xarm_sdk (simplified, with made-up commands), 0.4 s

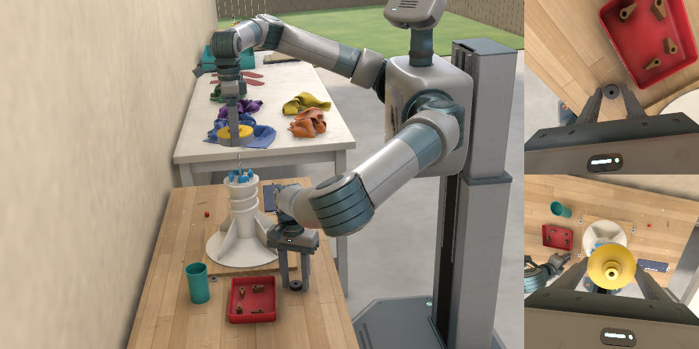R 580 -2 361, 0 -1 -100, 3 -100 1, 103. L 445 258 15, 0 0 -100, 90 -43 0, 46. Base. Camera 496 1434 869, 1 -91 -41, -100 2 -8
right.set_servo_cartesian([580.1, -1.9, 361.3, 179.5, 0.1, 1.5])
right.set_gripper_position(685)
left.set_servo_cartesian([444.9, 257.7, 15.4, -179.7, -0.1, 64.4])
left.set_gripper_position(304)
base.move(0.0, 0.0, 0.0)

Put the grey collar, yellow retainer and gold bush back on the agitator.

right.set_servo_cartesian([574.0, 33.5, 321.8, 179.8, -0.1, 1.5])
right.set_gripper_position(618)
left.set_servo_cartesian([444.8, 257.6, 15.5, -179.7, -0.1, 64.4])
left.set_gripper_position(308)
